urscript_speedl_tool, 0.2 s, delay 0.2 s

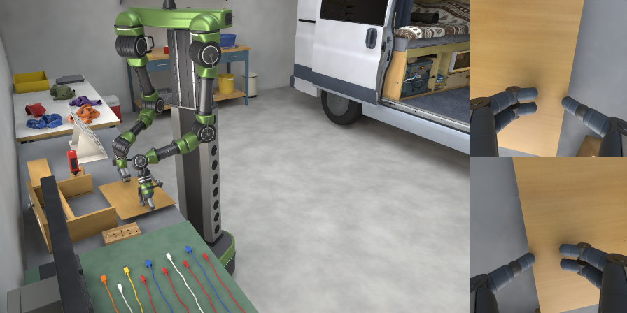R -619 1014 1818, 7 99 -12, 56 -13 -82, 33, tips 0 -28 132, 12 23 131, -12 23 131. L -435 1014 1547, -9 99 10, 56 14 -82, 33, tips 0 27 132, 12 -23 130, -12 -23 130. Base. Camera 1045, 0 43 90, 100 1 0

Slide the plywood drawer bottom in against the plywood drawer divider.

speedl(in_tool([0.000, 0.000, 0.000, 0.00, 0.00, 0.00]), a=5) # right
rq_move(220) # right
set_thumb([0.000, 0.006, -0.006]) # right
set_index([0.000, 0.000, 0.000]) # right
set_middle([0.000, 0.000, 0.000]) # right
speedl(in_tool([-0.002, 0.001, 0.001, 0.00, 0.00, 0.00]), a=5) # left
rq_move(219) # left
set_thumb([0.000, -0.005, -0.006]) # left
set_index([0.000, 0.000, 0.000]) # left
set_middle([0.000, 0.000, 0.000]) # left
set_base([0.000, 0.000, 0.00])
